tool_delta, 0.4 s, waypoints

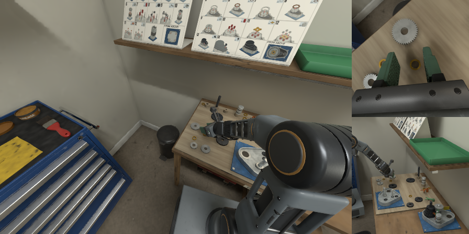R 174 536 427, -37 71 60, 85 0 52, 43. Base. Camera 1408, 0 72 69, 100 0 0

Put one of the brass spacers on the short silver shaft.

R473503526500501499500 B500500500
